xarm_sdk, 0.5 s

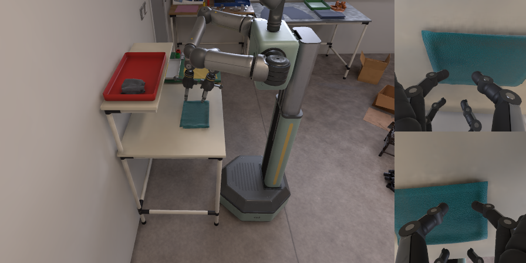R 506 -152 91, 15 0 -99, -4 -100 -1, 37, tips 0 -29 145, 23 102 129, 0 26 146, -23 101 131. L 397 -135 89, 29 -4 -96, 6 100 -3, 37, tips 0 28 145, 23 -103 129, 0 -26 146, -23 -100 132. Base. Camera 366 1243 1039, 4 -74 -67, -100 -3 -2
right.set_servo_cartesian([506.1, -152.2, 91.1, -179.5, -8.7, -2.5])
right.set_gripper_position(251)
right.move_thumb(0.0, -28.7, 144.9)
right.move_index(23.0, 102.3, 129.1)
right.move_middle(0.0, 26.2, 146.4)
right.move_ring(-23.0, 100.5, 131.1)
left.set_servo_cartesian([396.6, -134.9, 88.6, -178.5, 17.1, 177.0])
left.set_gripper_position(247)
left.move_thumb(0.0, 28.2, 144.8)
left.move_index(23.0, -102.6, 129.1)
left.move_middle(0.0, -26.1, 146.5)
left.move_ring(-23.0, -99.7, 131.8)
base.move(0.0, 0.0, 0.0)

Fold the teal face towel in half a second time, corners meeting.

right.set_servo_cartesian([518.1, -176.9, 82.8, -177.5, -6.9, -25.7])
right.set_gripper_position(126)
right.move_thumb(0.0, -21.7, 143.2)
right.move_index(23.0, 99.9, 131.6)
right.move_middle(0.0, 18.6, 144.6)
right.move_ring(-23.0, 100.7, 130.4)
left.set_servo_cartesian([425.3, -28.9, 88.1, -183.7, 11.3, 157.4])
left.set_gripper_position(218)
left.move_thumb(0.0, 26.6, 145.1)
left.move_index(23.0, -103.2, 128.9)
left.move_middle(0.0, -24.7, 146.9)
left.move_ring(-23.0, -103.0, 128.4)
base.move(-0.1, 0.1, 0.0)
